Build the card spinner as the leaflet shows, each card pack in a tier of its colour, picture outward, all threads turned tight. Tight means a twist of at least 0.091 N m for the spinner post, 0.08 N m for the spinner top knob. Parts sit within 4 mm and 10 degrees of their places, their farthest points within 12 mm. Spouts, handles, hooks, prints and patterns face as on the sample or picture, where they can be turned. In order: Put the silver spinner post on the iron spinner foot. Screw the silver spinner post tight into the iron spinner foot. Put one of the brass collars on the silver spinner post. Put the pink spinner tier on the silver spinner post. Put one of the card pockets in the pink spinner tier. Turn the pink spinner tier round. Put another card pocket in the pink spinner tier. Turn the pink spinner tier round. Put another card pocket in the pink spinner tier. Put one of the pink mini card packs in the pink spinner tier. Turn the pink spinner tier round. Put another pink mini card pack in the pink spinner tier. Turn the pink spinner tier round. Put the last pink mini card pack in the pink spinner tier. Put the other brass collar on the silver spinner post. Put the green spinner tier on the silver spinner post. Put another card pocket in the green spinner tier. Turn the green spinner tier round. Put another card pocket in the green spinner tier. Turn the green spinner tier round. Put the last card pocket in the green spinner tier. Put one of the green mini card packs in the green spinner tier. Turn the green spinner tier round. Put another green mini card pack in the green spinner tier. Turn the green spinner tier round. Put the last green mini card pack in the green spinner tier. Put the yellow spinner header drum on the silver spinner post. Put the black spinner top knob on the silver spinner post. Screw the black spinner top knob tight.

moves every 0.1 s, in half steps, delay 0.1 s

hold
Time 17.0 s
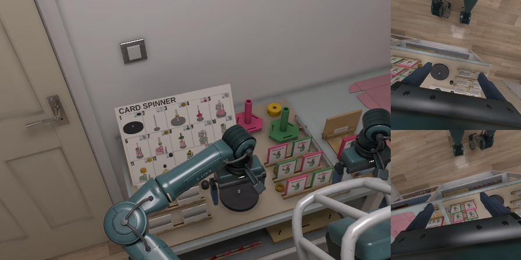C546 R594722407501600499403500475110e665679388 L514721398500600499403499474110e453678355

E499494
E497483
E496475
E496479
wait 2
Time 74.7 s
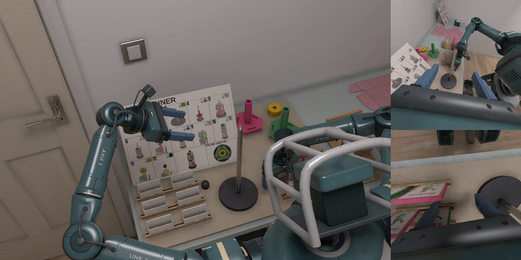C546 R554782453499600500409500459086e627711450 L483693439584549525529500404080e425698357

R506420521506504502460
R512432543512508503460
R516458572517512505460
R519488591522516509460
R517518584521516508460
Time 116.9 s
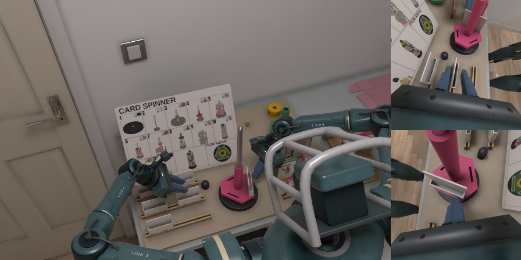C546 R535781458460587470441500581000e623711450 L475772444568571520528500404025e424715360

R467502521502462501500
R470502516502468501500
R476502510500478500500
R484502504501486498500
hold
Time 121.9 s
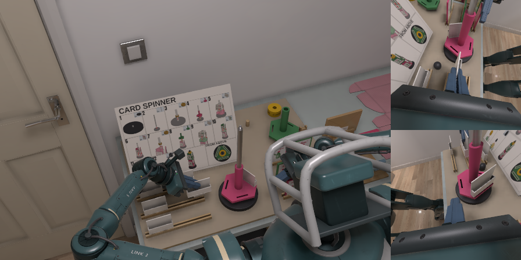C546 R545772441425562478471500596000e656716436 L488767441568571520528500404002e424714361

Re499496502 L592500484501504498500
R500500500 L581502493
L572502503
L565504513
L559506518
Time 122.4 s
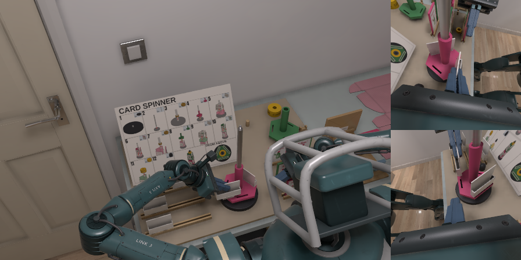C546 R545772441425562478471500596000e656715436 L512767438569571518525500403002e428711371

L545504516500500500500
L530502511
L513500504
L504500501
hold
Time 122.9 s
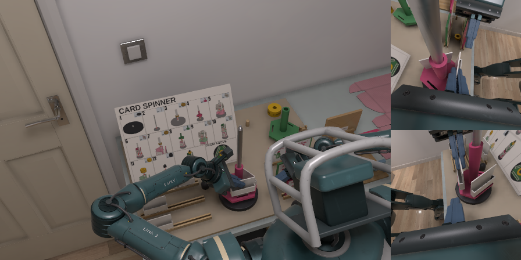C546 R545772441425562478471500596000e656715436 L523768441569571518525500403002e432710381

hold
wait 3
L498506499
L496512499
L496518499
L498518499
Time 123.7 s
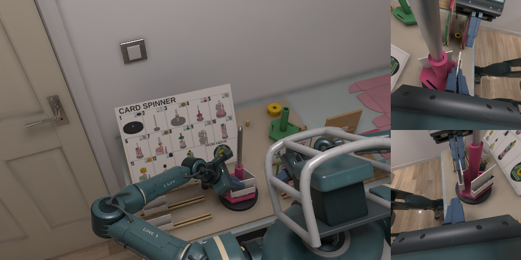C546 R545772441425562478471500596000e656715436 L522770441569571518525500403002e432711380

L500520500
L502518501
L500512500
hold
hold
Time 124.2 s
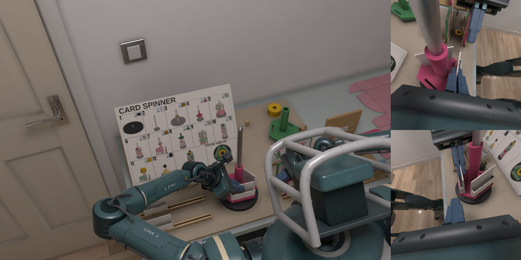C546 R545772441425562478471500596000e656715436 L522774441569571518525500403002e432713381

hold
hold
L500500500500500500511
hold
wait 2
L498494499e499490498
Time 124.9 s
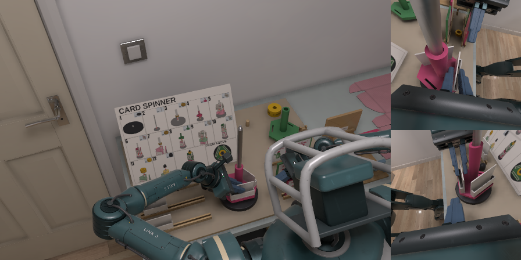C546 R545772441425562478471500596000e656715436 L522774441569571518525500403013e432713381

L492482498
L476466495
L457452489
R495502496501502498500 L432458490
R490506493500506494500 L410478502
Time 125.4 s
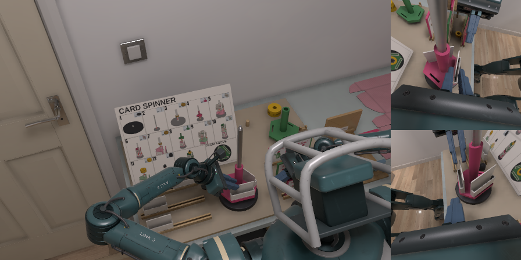C546 R545772441425562478472500596000e656716436 L515766440569571518525500403013e430711376

R481508486500512485500 L396500521
R471512477502518480500e438420532 L395514544500498500500e494512486
R468514474503522476500e413402535 L401520554500496500512
R472516475502520478500e415418527 L411520553
R474514476500520477500e423452521 L419518549499498502500
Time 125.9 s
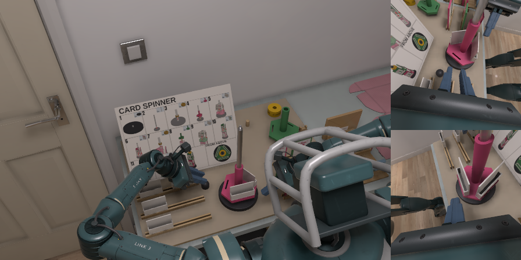C546 R538775436433574489485501599000e643701442 L489767449569570519526500404023e426713368

R472514475501522475500e429482521 L421516550499496502500
R469514478503524476500e425498522 L424516546
R470518495501520482500 L440512534
R477520516502514486500 L462508522
R497516532 L484504512
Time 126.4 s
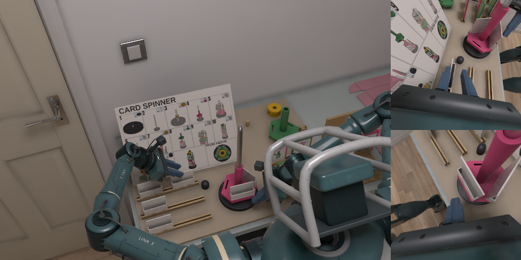C546 R531780432448585501504500600000e623695448 L470771460568571520528500404025e429717375

R513510541501498498500
R522504544500486500500e529502494
R524500540500472500500e539512495
R520498539500466500500e538524497
R516500538502464501500
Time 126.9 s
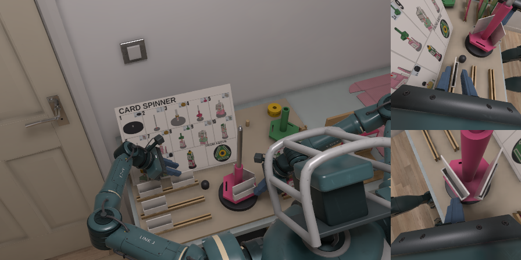C546 R535781443451587496491500600000e626696448 L469771461568571520528500404025e430717376

R508500538502462501500
R503500538500462500500
R497500539500462500500
R491500539502462501500
R485500535501460502500
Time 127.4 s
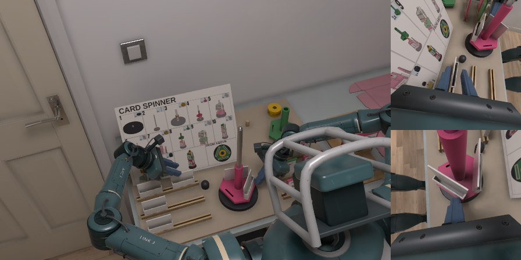C546 R537781453455587479458501591000e630706449 L469771461568571520528500404025e430717376

R482502534501462502500
R476502531500462500500
R473502528501462498500
R468502524502462501500
R467502519502464501500
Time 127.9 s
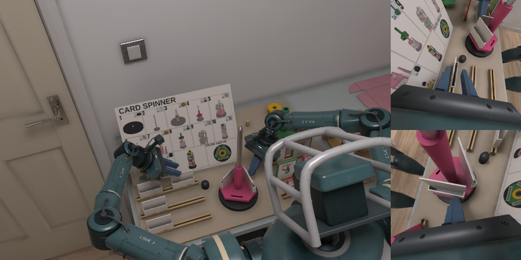C546 R531781462465586464429501571000e618714451 L469771461568571520528500404025e430717376

R473502513502472501500
R481502509501482498500
R489502503501490498500
hold
hold
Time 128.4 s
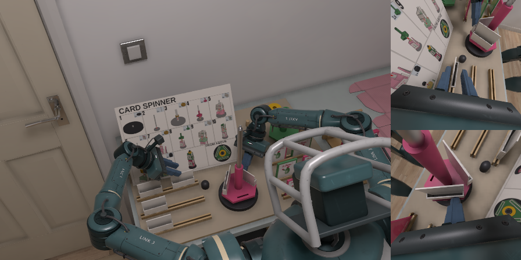C546 R526781465472586458417500556000e605717452 L469771461568571520528500404025e430717376

hold
hold
R508496509 L502510501
R518490516499502502500 L504524501500498500500
R528484517498510506500 L508538502
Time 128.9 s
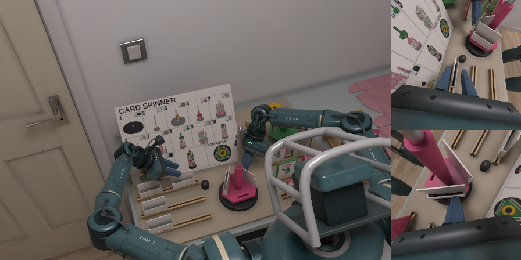C546 R527781466472587458417500556000e605717452 L469773461568571520528500404025e430718376

R533482508496520507500e556488502 L512546503
R532484497493526510500e568490497 L510542503
R525488486490530512500 L505528504500500500475
R522490482490532512500 L501514502
R523490480490532512500 L502504501
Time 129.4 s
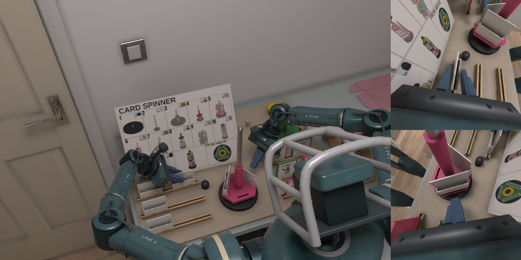C546 R535777465456581462431497573000e620715451 L471782462568571520529500404018e431722378

R523488480490532512500
R522488482490532512500
R522490482490530512500
R523490480490530514500
R523490465490528514500
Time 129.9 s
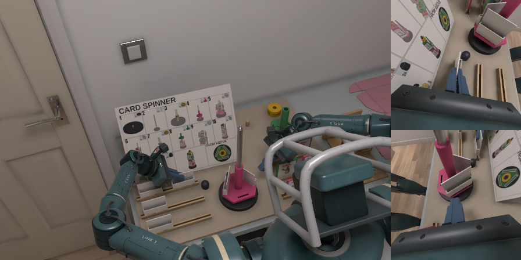C546 R541774460437572471456498590000e639716446 L471783462568571520529500404002e431722378

R521492450492526514500
R515494434494516513500e555496468
R509498426495506511500e541494475
R506500439496502507500e526498483
R503500461498500506500
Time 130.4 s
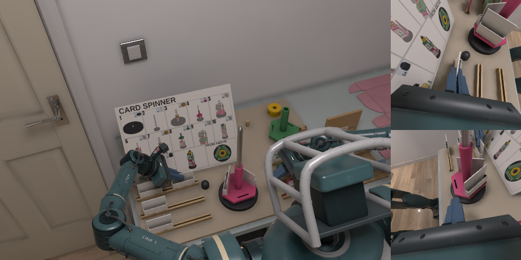C546 R545772444425563478471500596000e654716438 L471783462568571520529500404002e431722378

R501500482
hold
hold
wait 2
L500488500
L500472500
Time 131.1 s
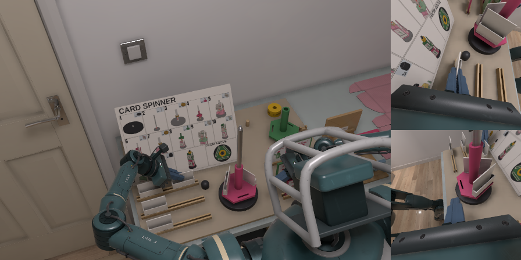C546 R545772441424561478471500596000e656716436 L471783462568571520529500404002e431722378

L502446499
L507430492
L525440464500498500500
L546462436e473474442
Re502498501 L557482421501498498500e476480434
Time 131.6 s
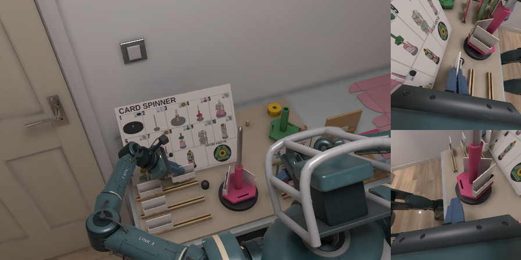C546 R545772441424561478471500596000e656716436 L474770459567571521529500404002e428717373

L562494416
L565500415500498500500
L566498417
L569500435
L570500460499500498500
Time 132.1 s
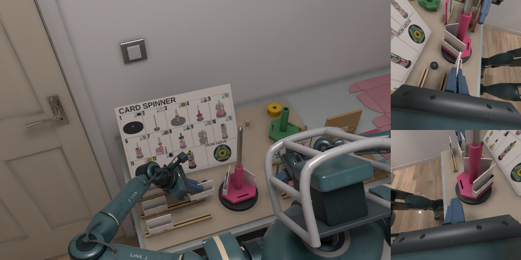C546 R545772441424561477471500596000e656716436 L490767437567571523532501405002e423714356

L570502489
L569504512e515486556
L565504526e518482566
R500500500 L564502531e523488569
L562502531e528492569
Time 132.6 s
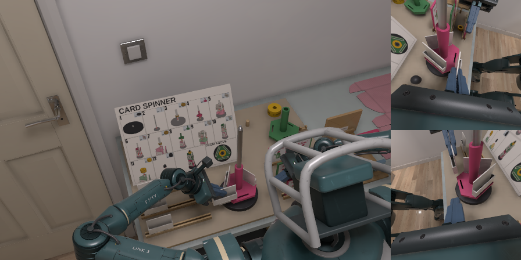C546 R545772441424561478471500596000e656716436 L509768434567571522532500405002e425711365

L560504530e527492562
L547502524e522494546
L531500515e518496532
L514500508e508498515
Le503498505
